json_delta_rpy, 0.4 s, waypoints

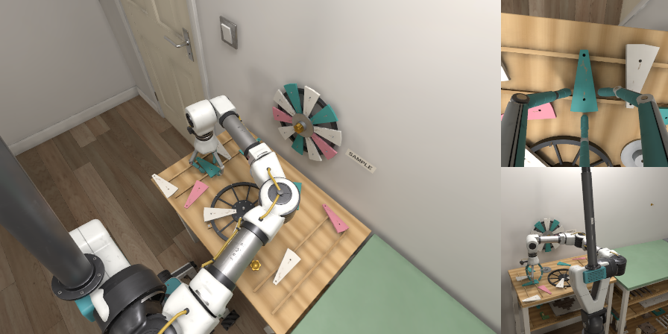R 514 191 23, 0 0 -100, 89 -45 0, 57, tips 0 -35 199, 31 17 199, -30 17 199. Camera 223 -313 867, 40 39 -83, 71 -71 1

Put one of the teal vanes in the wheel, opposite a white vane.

{"arm": {"position": {"x": -0.3, "y": -0.2, "z": -6.2}, "rotation": {"roll": 0.0, "pitch": -0.1, "yaw": 0.0}, "grip": 0.31, "thumb": {"thumb_x": 0.0, "thumb_y": 3.0, "thumb_z": 0.0}, "index": {"index_x": -2.0, "index_y": -1.0, "index_z": 0.0}, "middle": {"middle_x": 2.0, "middle_y": -1.0, "middle_z": 0.0}}}
